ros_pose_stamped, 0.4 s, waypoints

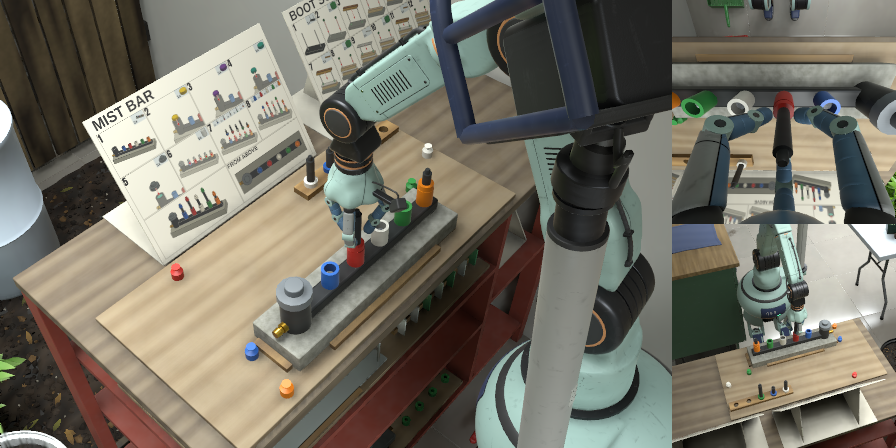R 375 26 156, -3 -1 -100, 50 87 -2, 28, tips 0 -24 146, 19 11 146, -17 10 146. Base. Camera -176 682 1082, 46 -51 -73, -74 -67 0
pose: {position: {x: 0.3747, y: 0.0261, z: 0.1558}, orientation: {x: -0.256, y: -0.966, z: 0.008, w: 0.014}}
gripper: {position: 0.0278}
thumb: {thumb_x: 0.0000, thumb_y: -0.0237, thumb_z: 0.1464}
index: {index_x: 0.0190, index_y: 0.0105, index_z: 0.1464}
middle: {middle_x: -0.0175, middle_y: 0.0100, middle_z: 0.1463}
base: {forward: 0.0000, left: 0.0000, turn_left: 0.000}

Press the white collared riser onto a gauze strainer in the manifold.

pose: {position: {x: 0.3748, y: 0.0261, z: 0.1860}, orientation: {x: -0.256, y: -0.966, z: 0.008, w: 0.014}}
gripper: {position: 0.0313}
thumb: {thumb_x: 0.0000, thumb_y: -0.0237, thumb_z: 0.1463}
index: {index_x: 0.0206, index_y: 0.0117, index_z: 0.1465}
middle: {middle_x: -0.0201, middle_y: 0.0115, middle_z: 0.1466}
base: {forward: -0.0002, left: 0.0002, turn_left: 0.000}
